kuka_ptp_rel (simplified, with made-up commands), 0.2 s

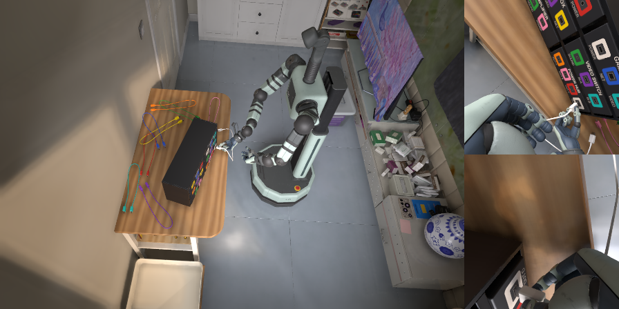R joints 41 -3 98 73 -19 52 54, 551 159 45, 93 35 8, 5 10 -99, 1, tips 12 30 104, 13 49 105, 6 38 53, -8 37 47. L joints 154 38 -41 120 -43 -22 51, 416 305 219, 27 -95 -19, -43 -29 86, 24, tips 12 -21 104, 18 -58 106, 3 -57 105, -10 -58 102. Torso joints 715. Base. Camera 634 1270 1658, -8 -54 -83, -100 7 5

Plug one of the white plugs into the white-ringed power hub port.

R: PTP_REL {A1 -0.06, A2 -0.26, A3 -0.78, A4 0.35, A5 -0.88, A6 0.61, A7 -0.14}
R: GRIP(0.0)
R: SET_index({index_x 0.0, index_y 1.6, index_z 0.9})
R: SET_middle({middle_x 0.0, middle_y 0.0, middle_z -1.5})
L: PTP_REL {A1 0.03, A2 0.03, A3 -0.06, A4 0.00, A5 -0.02, A6 -0.04, A7 -0.03}
L: GRIP(23.5)
